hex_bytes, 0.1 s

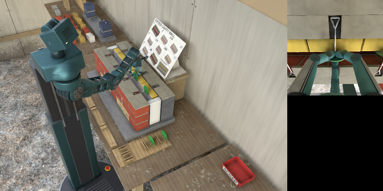R -53 1207 1514, 1 100 0, -5 0 -100, 4, tips 0 -10 153, 9 5 151, -9 5 152. Base. Camera 2245, 0 68 73, 100 0 0

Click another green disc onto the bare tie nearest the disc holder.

8028037F0800800800FFF80080C801800800800800800800800800800
